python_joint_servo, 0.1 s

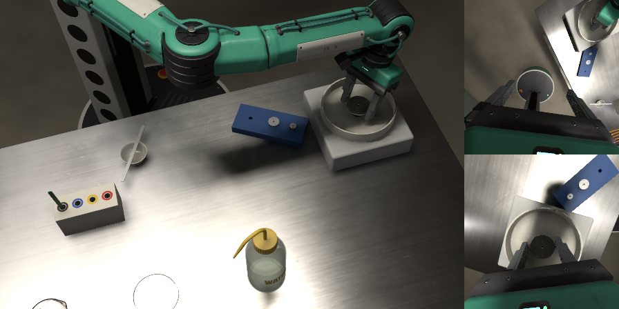R joints 89 22 -95 65 85 -98 -24, 718 -196 93, -10 -24 -97, -92 40 0, 56. L joints 106 17 -80 99 -72 101 -96, 501 -9 317, 0 0 -100, 0 -100 0, 110. Torso joints 626. Camera 863 -990 1097, -28 48 -83, 91 42 -6
right.servo_j([1.557, 0.383, -1.657, 1.127, 1.487, -1.715, -0.417])
right.gripper.move(0.056)
left.servo_j([1.856, 0.299, -1.404, 1.720, -1.261, 1.771, -1.667])
left.gripper.move(0.110)
torso.move(0.626)

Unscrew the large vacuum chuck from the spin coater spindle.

right.servo_j([1.532, 0.366, -1.612, 1.032, 1.567, -1.761, 0.024])
left.servo_j([1.854, 0.299, -1.406, 1.722, -1.263, 1.769, -1.666])
torso.move(0.628)
